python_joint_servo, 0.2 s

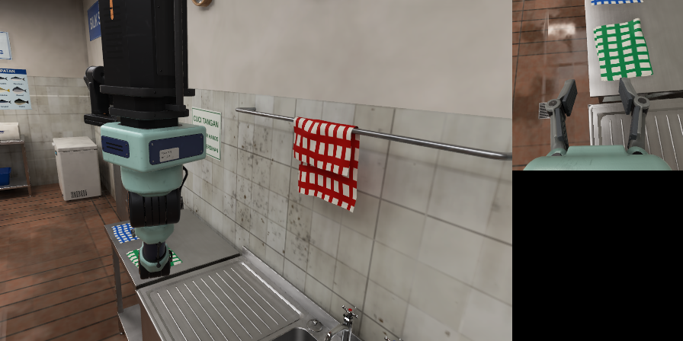R joints 35 30 75 10 -59 166, 576 -357 290, 67 -28 -69, -38 -92 0, 60. Torso joints 551. Base. Camera -599 451 985, 54 -80 -27, -82 -57 4
arm.servo_j([0.607, 0.524, 1.303, 0.176, -1.035, 2.899])
arm.gripper.move(0.060)
torso.move(0.551)
base.move(0.000, 0.000, 0.000)

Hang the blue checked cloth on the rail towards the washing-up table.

arm.servo_j([0.607, 0.526, 1.301, 0.176, -1.036, 2.899])
base.move(0.048, -0.020, 0.001)
